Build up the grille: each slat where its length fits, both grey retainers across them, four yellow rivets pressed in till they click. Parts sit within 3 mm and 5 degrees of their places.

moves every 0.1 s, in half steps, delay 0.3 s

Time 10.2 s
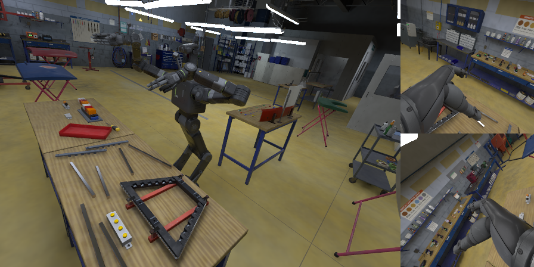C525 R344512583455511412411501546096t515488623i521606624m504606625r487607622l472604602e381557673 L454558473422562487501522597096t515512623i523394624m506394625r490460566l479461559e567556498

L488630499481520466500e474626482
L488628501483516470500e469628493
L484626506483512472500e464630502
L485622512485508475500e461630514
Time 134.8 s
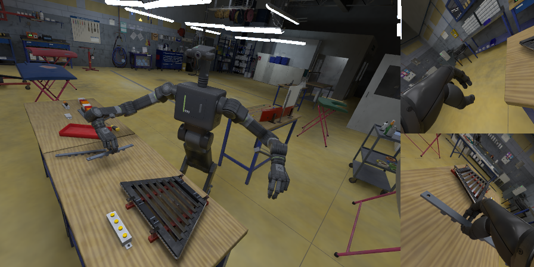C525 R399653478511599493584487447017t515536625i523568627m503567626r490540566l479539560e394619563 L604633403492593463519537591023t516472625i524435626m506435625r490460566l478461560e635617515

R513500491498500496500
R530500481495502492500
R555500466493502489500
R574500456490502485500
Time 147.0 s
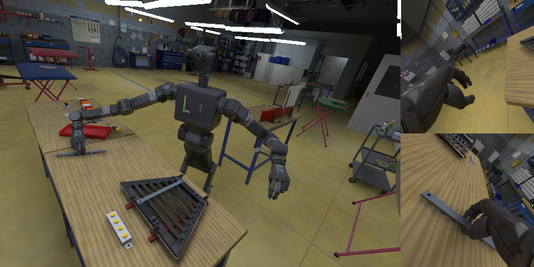C525 R344677500506599490550488414017t515534625i522567627m503565626r490540566l478539559e392613555 L604633403492593463519537591023t516472625i524435626m506435625r490460566l478461560e635617515

R500416500e487476535
R502420500e487474529
R500434500
R500454498
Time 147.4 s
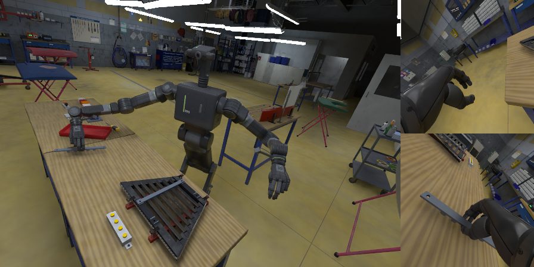C525 R343667500506599490550488414017t514534625i522567627m503565626r490540566l478539559e391612560 L604633403492593463519537591023t516472625i524435626m506435625r490460566l478461560e635617515

R500474498
hold
hold
hold
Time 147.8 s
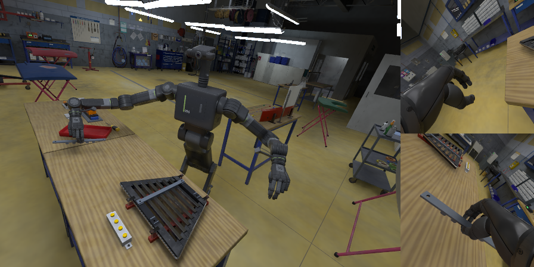C525 R344654500506599490550488414017t514534625i522567627m503565626r490540566l478539559e389608565 L604633403492593463519537591023t516472625i524435626m506435625r490460566l478461560e635617515

hold
hold
B501506500
B503516500
B506528500
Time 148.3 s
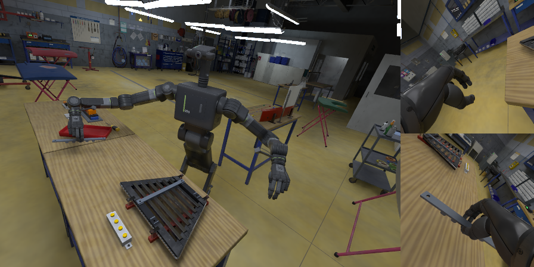C525 R344653500506599490550488414017t514534625i522567627m503565626r490540566l478539559e389608565 L604633403492593463519537591023t516472625i524435626m506435625r490460566l478461560e635617515

B509539500
B511548500
B512555500
B512559500
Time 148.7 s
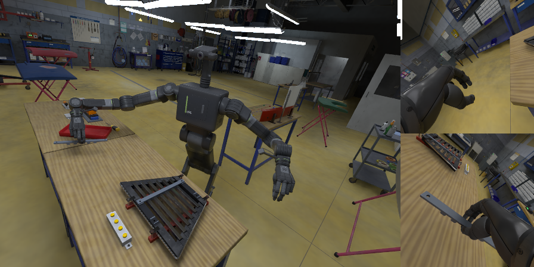C525 R349654495506599489550487414017t514534625i522567627m503565626r490540566l478539559e394608561 L610633399493593463519538591023t516472625i524435626m506435625r490460566l478461560e640617511

B513561500
B513561500
B512558500
B511554500
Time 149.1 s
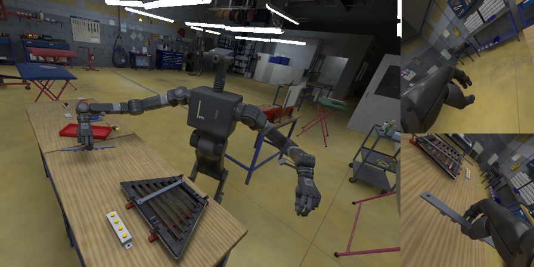C525 R370653479506599490550488414017t514534625i522567627m503565626r490540566l478539559e412608547 L630633382492593463519537591023t516472625i524435626m506435625r490460566l478461560e658617496

B510548500
B509539500
B506528500
B504517500
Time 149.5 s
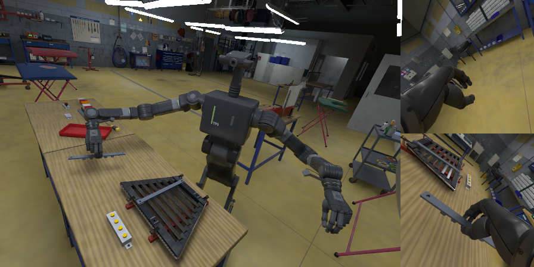C525 R389653463506599490550488414017t514534625i522567627m503565626r490540566l478539559e432608531 L650634367492593464519537591023t516472625i524435626m506435625r490460566l478461560e678617480

hold
hold
hold
hold
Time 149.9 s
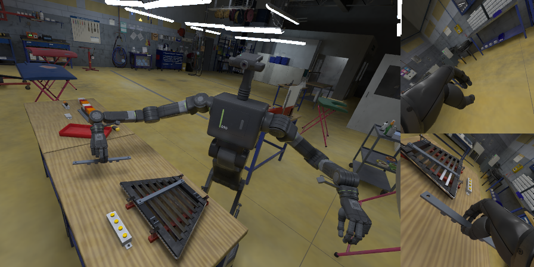C525 R398653456506599490550488414017t514534625i522567627m503565626r490540566l478539559e442608522 L659634359492593464519537591023t516472625i524435626m506435625r490460566l478461560e689617472

hold
hold
hold
hold
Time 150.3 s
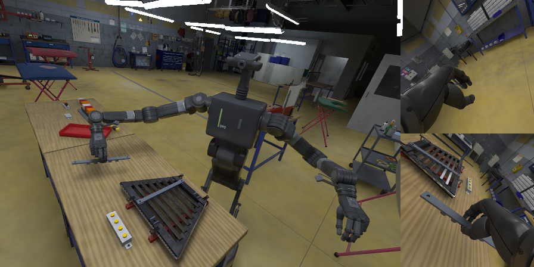C525 R397653457506599489550488414017t514534625i522567627m503565626r490540566l478539559e442608522 L658633361492593463519538591023t516472625i524435626m506435625r490460566l478461560e688617472

hold
R513498493498498498500
R533496485494496497500
R562496472489494495500
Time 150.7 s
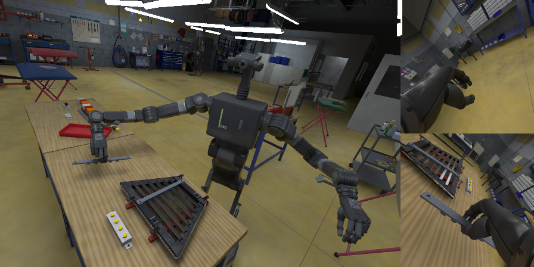C525 R397653456506599490550488414017t514534625i522567627m503565626r490540566l478539559e442608522 L658633360492593463519537591023t516472625i524435626m506435625r490460566l478461560e689617472

R583498464487494491500
R600498454485492489500
R608498451485490489500
R611500449487488489500
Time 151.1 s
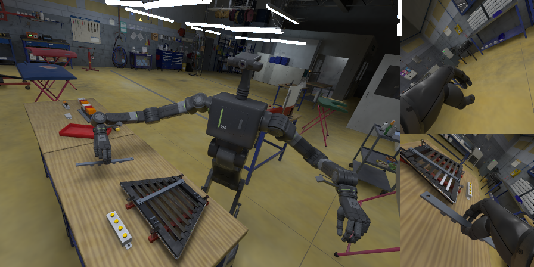C525 R408653452509598484552481417017t514534625i522567627m503565626r490540566l478539559e445612527 L658633360492593463519537591023t516472625i524435626m506435625r490460566l478461560e689617472

R611500447489488491500e521532508
R611500447489490491500e518530500
R611498447491490493500
R613500447495490494500
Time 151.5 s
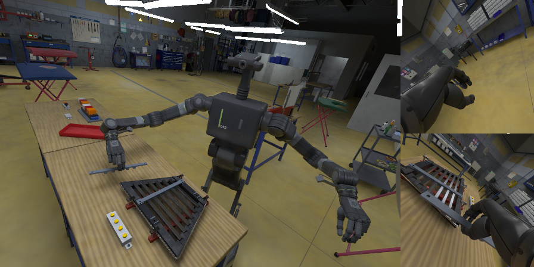C525 R427653443516596477556472422017t514534625i522567627m503565626r490540566l478539559e448618530 L658633360492593463519537591023t516472625i524435626m506435625r490460566l478461560e689617472

R611498447498488498500
R611500445502488502500
R611498445504490504500
R611498445505490506500
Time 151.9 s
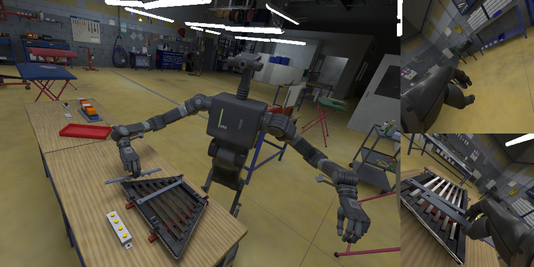C525 R452653431522594474561466428017t514534625i522567627m503565626r490540566l478539559e453625528 L658633360492593463519537591023t516472625i524435626m506435625r490460566l478461560e689617472

R613498445507490507500
R611498445509490509500
R609500447511490511500
R607504449511490513500
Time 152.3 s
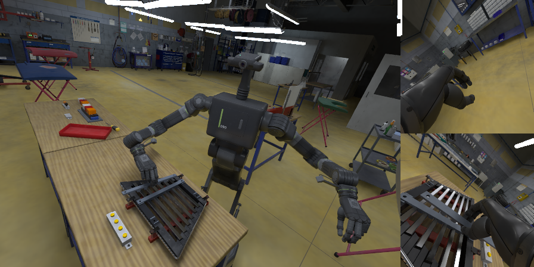C525 R472653421521595479567470432017t514534625i522567627m503565626r490540566l478539559e455628521 L658633360492593463519537591023t516472625i524435626m506435625r490460566l478461560e689617472

R602510452511490513500
R582522460509492511500
R559532470507494507500
R531536485
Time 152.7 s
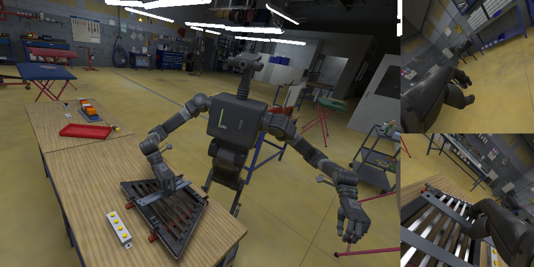C525 R494654411514598488573481435017t514534625i522567627m503565626r490540566l478539559e459631506 L658633360492593463519537591023t516472625i524435626m506435625r490460566l478461560e689617472

R510530495
R498520502500500500500
hold
hold
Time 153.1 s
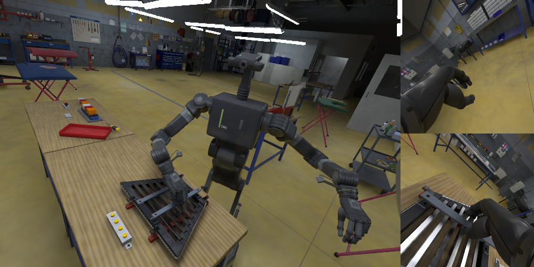C525 R504660405509599492576488437017t514534625i522567627m503565626r490540566l478539559e464633495 L658634360492593464519537591023t516472625i524435626m506435625r490460566l478461560e689617472

hold
R498504500502504498500
R496510502502506496500
R494514503502506498500
R494514503
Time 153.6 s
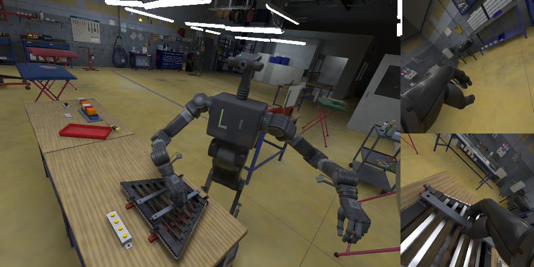C525 R504662406509599492576488437017t514534625i522567627m503565626r490540566l478539559e465634496 L658634360492593463519537591023t516472625i524435626m506435625r490460566l478461560e689617472

R498516500
R500516500
hold
R498502500
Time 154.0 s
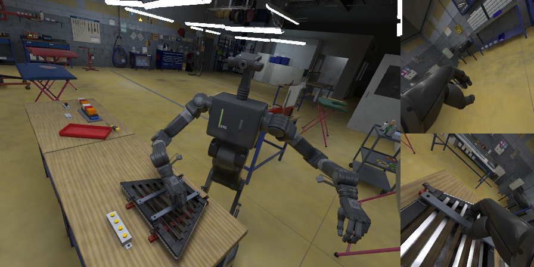C525 R504664406510599493574488434017t514534625i522567627m503565626r490540566l478539559e466635497 L658633360492593463519537591023t516472625i524435626m506435625r490460566l478461560e689617472

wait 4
R496500502
hold
hold
hold
